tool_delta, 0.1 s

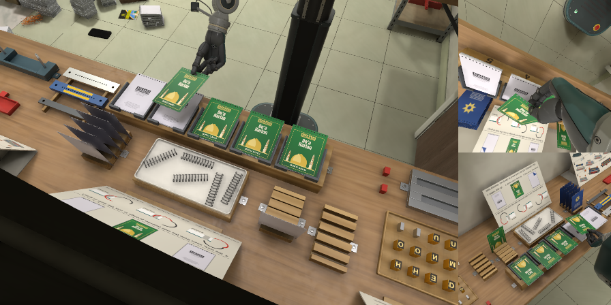R -100 678 665, -51 12 -85, 19 98 2, 0, tips 15 41 124, 23 52 125, 6 51 125, -10 42 56, -22 42 51. Base. Camera 817, 1 87 49, 100 -1 0

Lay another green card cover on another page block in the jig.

R524525501500486485500t501513495i499495498m500493496r500500500l501500500 B500500500
